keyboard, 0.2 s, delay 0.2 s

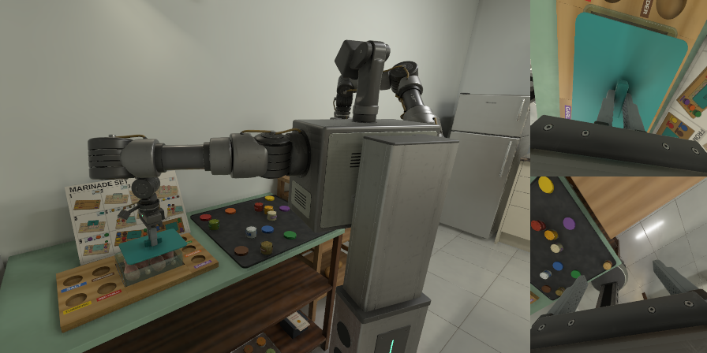R 377 223 1309, 0 100 0, 95 0 31, 110. L -387 512 833, 1 100 0, -63 0 78, 15. Base. Camera 1402, 1 30 95, 100 -3 0

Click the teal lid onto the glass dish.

L> x8
